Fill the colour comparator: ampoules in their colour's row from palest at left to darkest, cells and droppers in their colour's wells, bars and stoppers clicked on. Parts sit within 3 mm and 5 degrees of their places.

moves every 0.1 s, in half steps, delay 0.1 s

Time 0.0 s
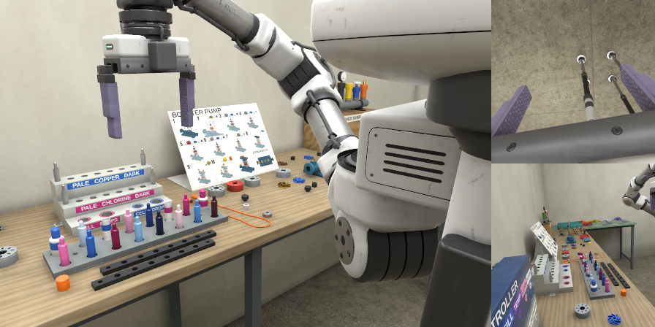C516 R469526381500600500570500572110e532509431

hold
B503498500
B510494500
B521488500
B532483500
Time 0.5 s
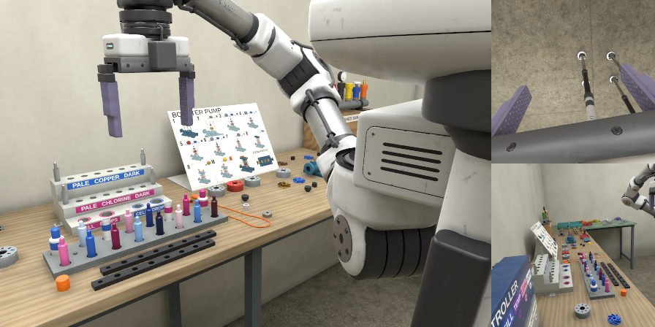C516 R468526385500600500570500572110e531509435

B542477500
B550473500
B556469500
B560467500
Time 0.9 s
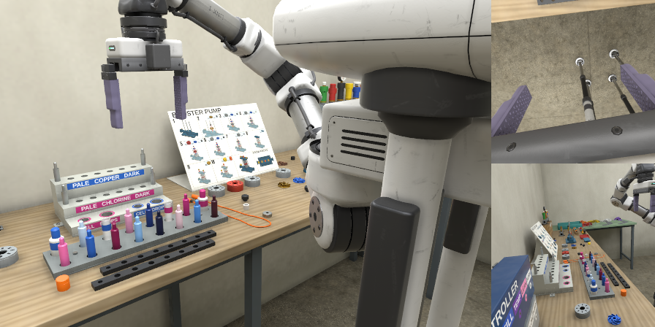C516 R461526406500600500570500572110e524509456

B562466500
B561466500
B559467499
B554470499
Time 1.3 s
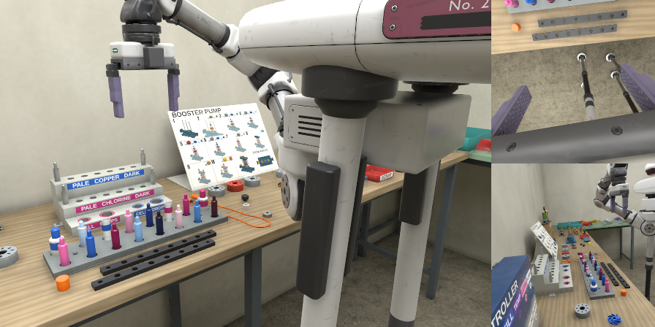C516 R453526433500600500570500572110e516509483

B548473500
B540478500
B531483500
B520489500
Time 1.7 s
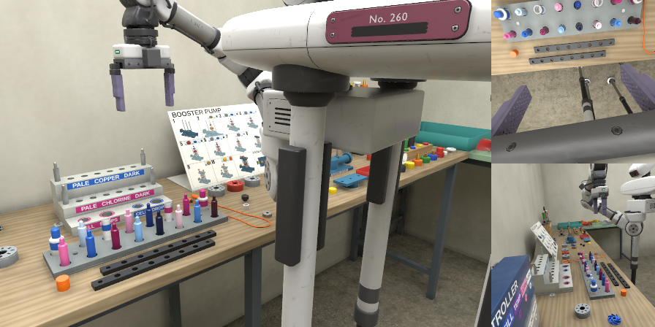C516 R448526452500600500570500572110e510509501

B509495500
hold
hold
hold
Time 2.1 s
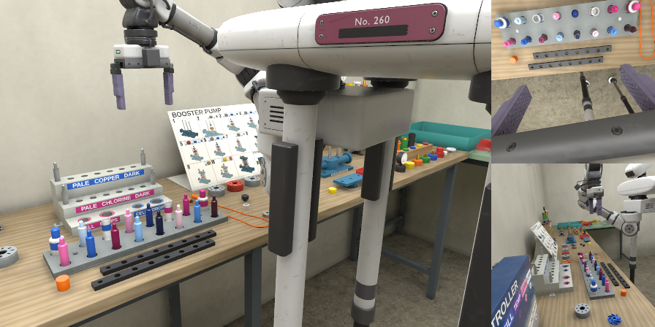C516 R447526454500600500570500572110e510509504

hold
hold
hold
R484524496500502500460
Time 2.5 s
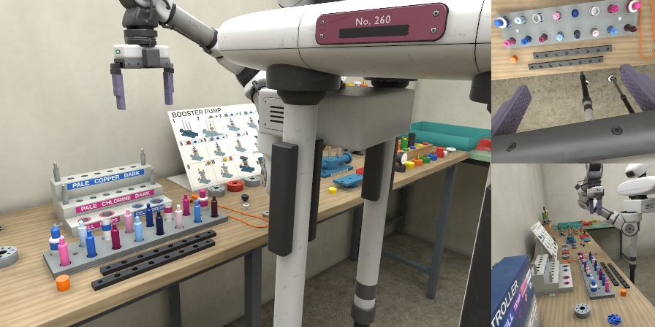C516 R447526454500600500570500572110e510509504

R466552491500502500460
R448578487500504500460
R438590483500504500500
R434598481500506500460
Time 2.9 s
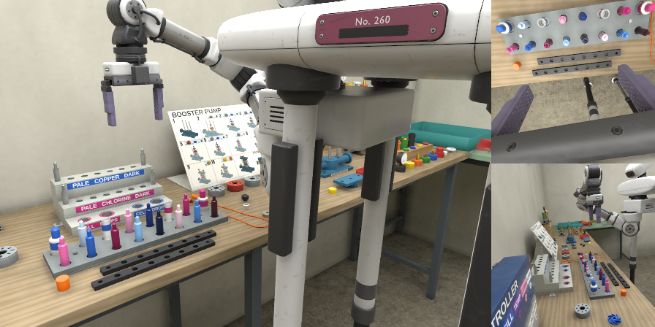C516 R438539452500600500572500570090e503513505

R434598481499506501460
R435598483499506501460
R435596483499506501473e449528494
R435598483501506501500
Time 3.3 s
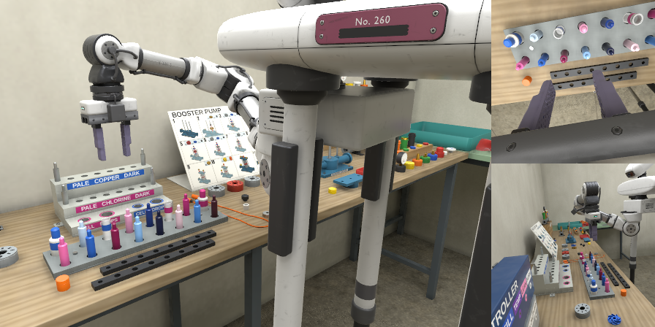C516 R425559448501600500574500567034e493520504

R434596481501506501500
R434596481
R436592484499504501500
R448576487499504501500
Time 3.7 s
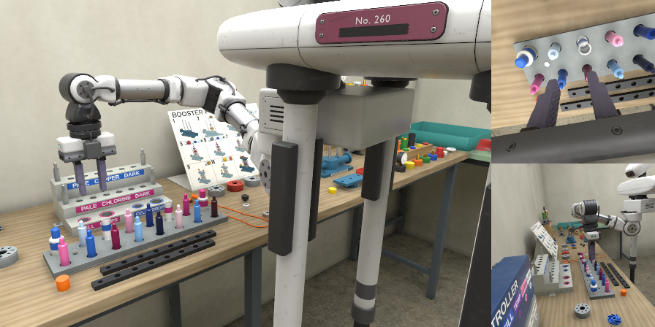C516 R412579444501600500576499564034e481527502

R462556490500504503500
R480530494
hold
R499500501
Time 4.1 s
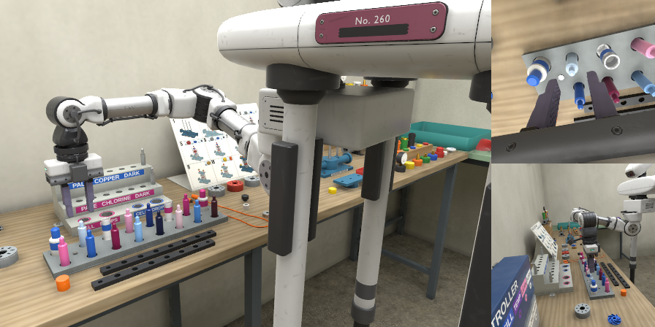C516 R407586443500600500578500563034e477530500

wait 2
R500518500499502499500
R500538500
R499552499
R499550499
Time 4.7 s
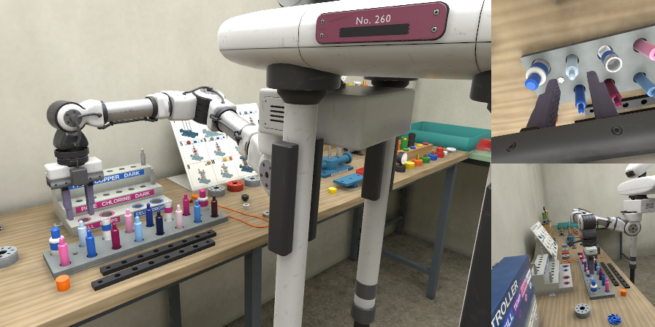C516 R406591443500600500578500562034e476533501

R500544500
R500536500
R500522500
hold
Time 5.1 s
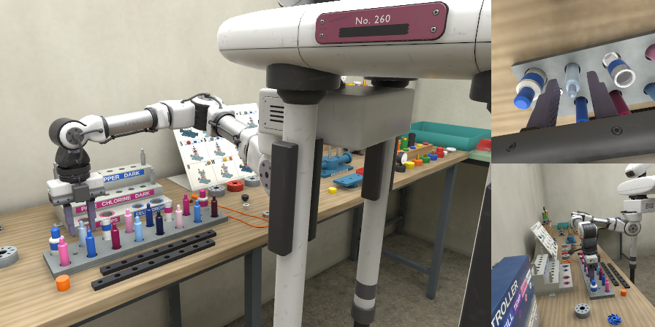C516 R406600443500600500578500562034e475537501

hold
R500500500500500500480
hold
hold
hold
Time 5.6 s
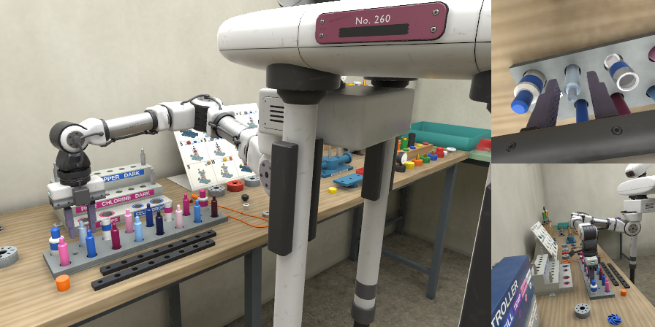C516 R406600443500600500578500562021e475537501

hold
hold
R500500500500500500496
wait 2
R499472501
R499442504
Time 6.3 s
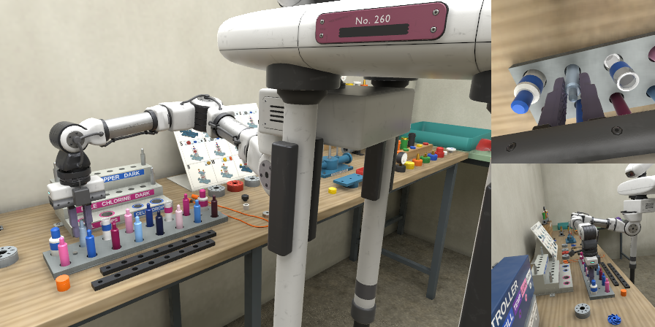C516 R406599443500600500578500563017e475536501

R491416517
R481410532
R467420558
R457440576
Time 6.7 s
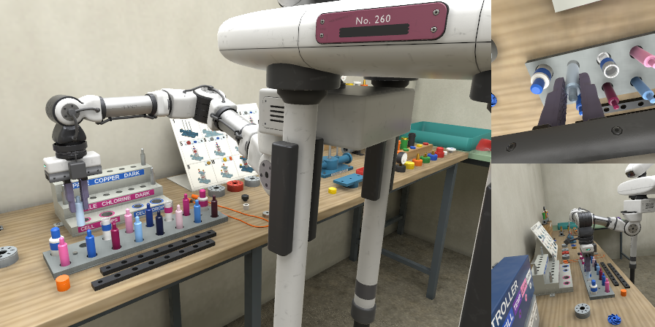C516 R403582449500600500578500563017e477530500

R450460589
R447470594
R446476596
R446478596
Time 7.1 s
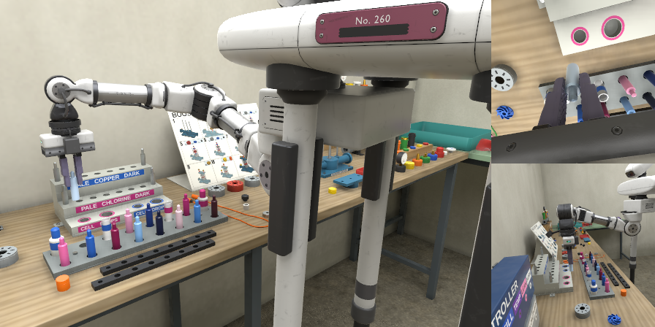C516 R393575468501600499578500562017e476529499

R446478596
R446478596
R446478596
R448480593503500503500
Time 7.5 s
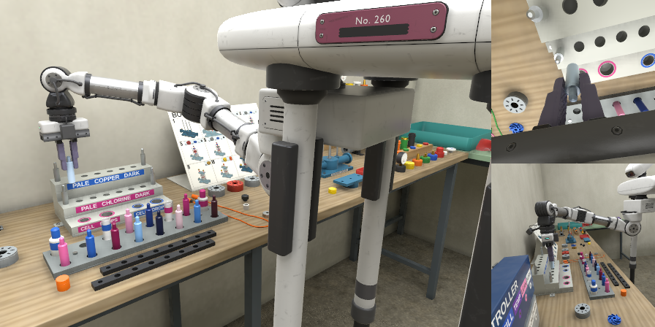C516 R382570487501600499578500562017e470530495

R456488580
R464498561
R479508532
R491512511
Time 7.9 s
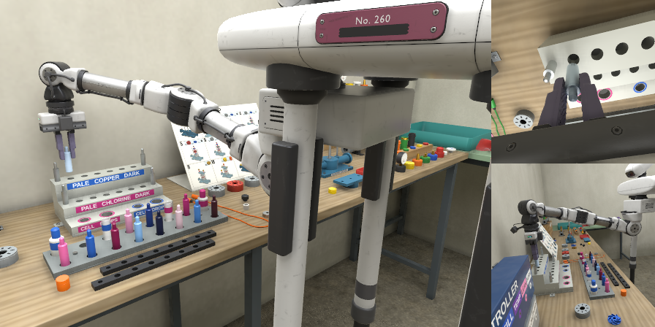C516 R375569500500600499578500562017e462531488

R500508503
hold
hold
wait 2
R500508497
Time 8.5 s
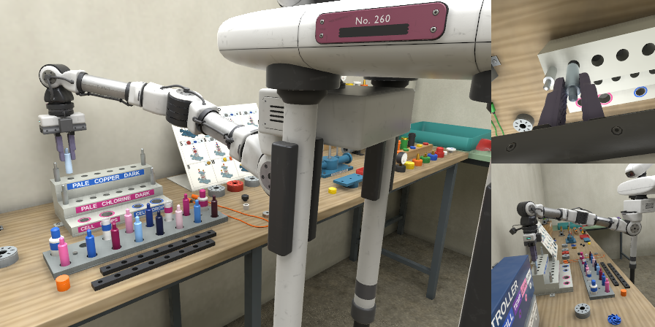C516 R375570500500600500578500562017e463531488

R500516497500500497500
R501522499
R501520499
R503522500
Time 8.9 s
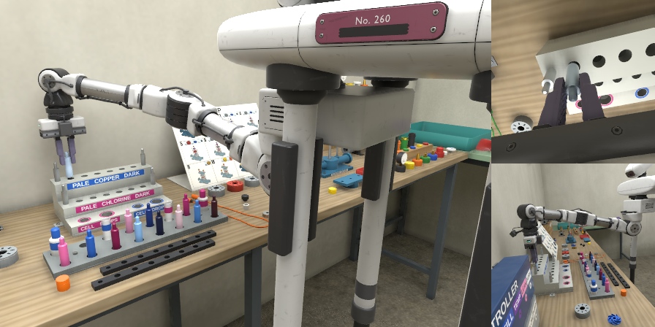C516 R375574500501600500578499562017e463533489

R501524499
R500530500
R500530500
R500520500
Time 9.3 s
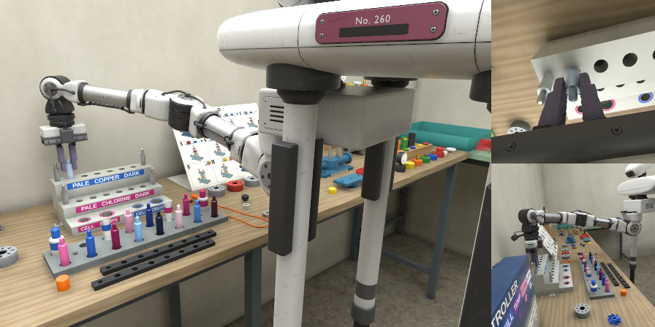C516 R375579500501600500578499563017e463536491

hold
hold
R500500500500500500510
R500500500500500500509
hold
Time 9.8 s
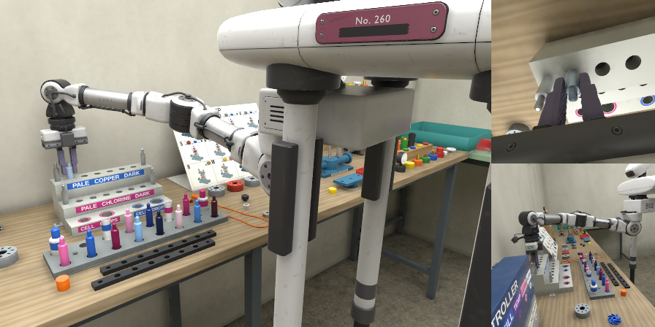C516 R375580499501600500578499562021e464536491

hold
R500496500
R501472499
R504442496500500500508
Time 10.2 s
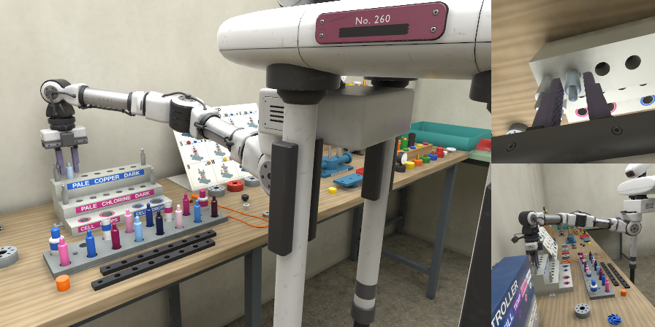C516 R375579499501600500578499562026e463535491

R521422482
R544426465
R567460448
R582500436
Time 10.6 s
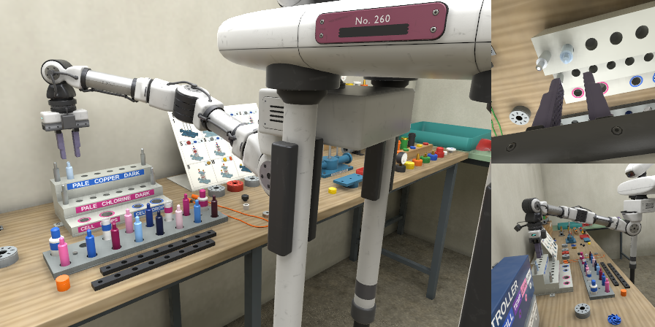C516 R383565493501600500578499562034e470528494

R590528428
R590536428
R588538427
R588540427e562500532
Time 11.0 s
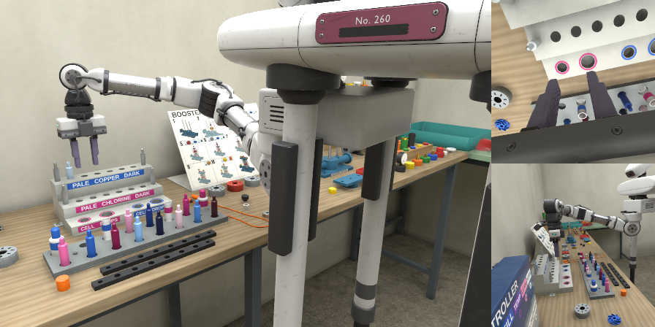C516 R400571479500600501578499562034e485528504

R591540427
R591538427
R590538428
R587538428
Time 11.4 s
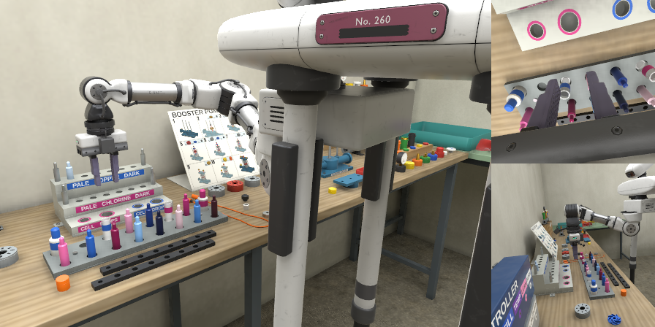C516 R418579465500600501578499562034e496528509

R587538428
R584536431
R571530444
R551522458
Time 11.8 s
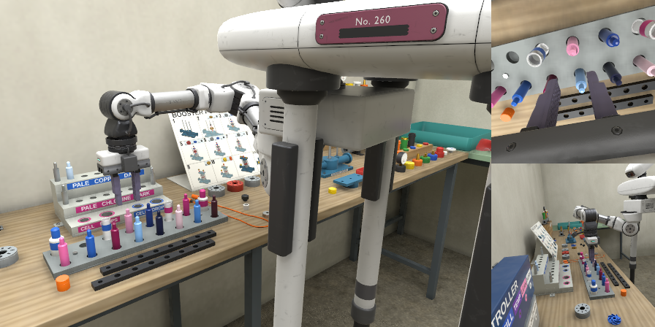C516 R434586452500600501578499562034e502528511

R527512476
hold
hold
hold
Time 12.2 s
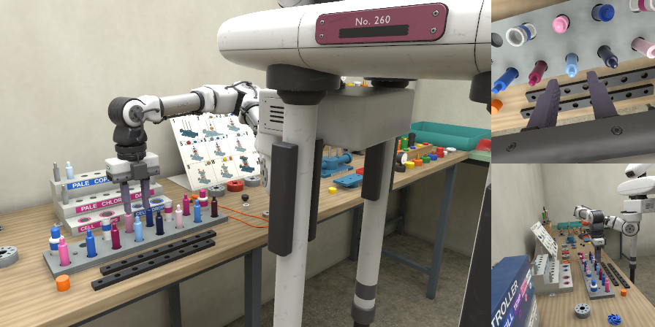C516 R438587449501600500578499562034e503528511

R500518500
R500536500500498500500
R500548500
R499548499
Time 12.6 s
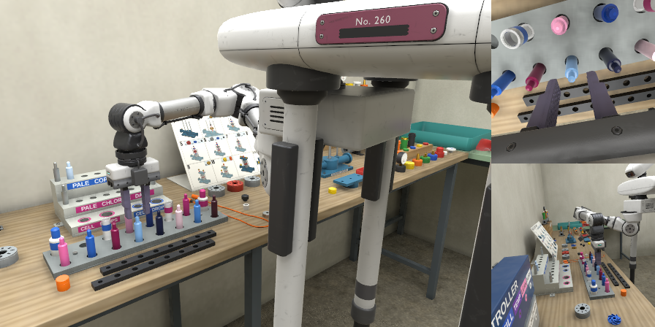C516 R438593449501600500578499563034e502531512

R500544500
R500536500
R500520500
hold
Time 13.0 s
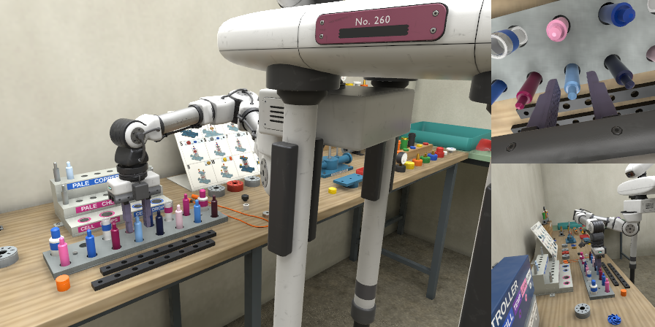C516 R438600449501600500578499563034e501534513

hold
R500500500499500501480
hold
hold
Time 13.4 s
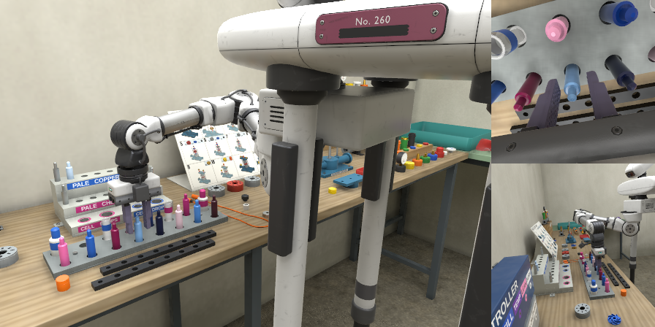C516 R438600449500600500578500563034e501535513

hold
hold
hold
hold
R500500500501500499496
